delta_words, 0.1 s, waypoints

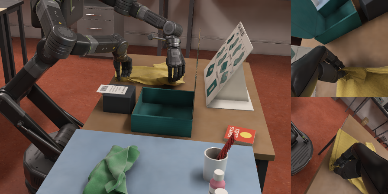R -105 676 1646, 0 100 0, 14 0 99, 0, tips 14 36 125, 22 51 126, 3 51 126, -12 48 122, -28 49 110. L 131 649 1568, -1 100 8, -12 -8 99, 1, tips 15 -35 125, 22 -51 126, 4 -51 126, -13 -47 121, -27 -49 109. Base. Camera 1468, 1 43 90, 100 -3 0

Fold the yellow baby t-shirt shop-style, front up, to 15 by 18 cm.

R up 1 away 1 tipaway 1 open 1t502516495i498492497m501496498r500501500l500500500 L right 1 up 3 away 1 tipaway 0 open 1t501484495i499508497m500503498r500500500l500499500 B500501500
